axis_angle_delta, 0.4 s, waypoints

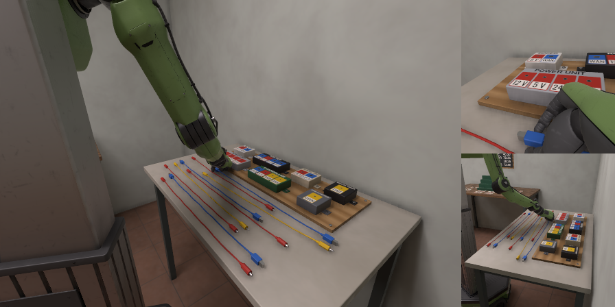R 466 -385 814, 55 34 -77, 53 -85 0, 10, tips 16 29 124, 15 66 125, 6 44 74, -10 40 66. Base. Camera -494 -307 1258, 92 -14 -36, -16 -99 -2

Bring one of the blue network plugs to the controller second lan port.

position: 0.3 -0.7 -0.5; rotation: -0.07 0.45 -0.89 0.9; gripper: 1.8; thumb: -0.4 -0.7 0.0; index: -0.1 0.1 0.0; middle: 0.0 0.0 -0.1; ring: 0.0 0.0 0.0
base: 0.0 0.0 0.0
